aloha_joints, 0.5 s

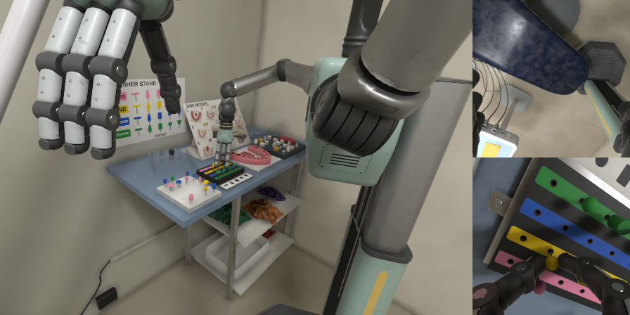R joints 104 64 -121 109 -68 5 35, 455 -349 59, -3 10 -99, -15 98 11, 9, tips 0 -14 145, 23 82 143, 0 13 147, -23 88 141. L joints 16 147 -3 112 -83 57 -165, 319 459 457, 0 0 -100, 0 -100 0, 126, tips 0 76 145, 23 -74 147, 0 -74 147, -23 -74 147. Torso joints 773. Base. Camera 164 676 520, 21 -90 -39, -97 -25 7
[0.285, 2.559, -0.045, 1.954, -1.457, 0.997, -2.874, 1.00, 0.000, 0.076, 0.145, 0.023, -0.074, 0.147, 0.000, -0.074, 0.147, -0.023, -0.074, 0.147, 1.807, 1.121, -2.107, 1.910, -1.181, 0.084, 0.608, 0.08, 0.000, -0.014, 0.145, 0.023, 0.082, 0.143, 0.000, 0.013, 0.147, -0.023, 0.088, 0.141, 0.773, 0.000, 0.000, 0.000]

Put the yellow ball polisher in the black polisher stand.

[0.285, 2.559, -0.045, 1.954, -1.457, 0.997, -2.874, 1.00, 0.000, 0.076, 0.145, 0.023, -0.074, 0.147, 0.000, -0.074, 0.147, -0.023, -0.074, 0.147, 1.807, 1.121, -2.107, 1.911, -1.181, 0.084, 0.608, 0.18, 0.000, -0.021, 0.145, 0.023, 0.090, 0.139, 0.000, 0.021, 0.147, -0.023, 0.091, 0.138, 0.773, 0.000, 0.000, 0.000]
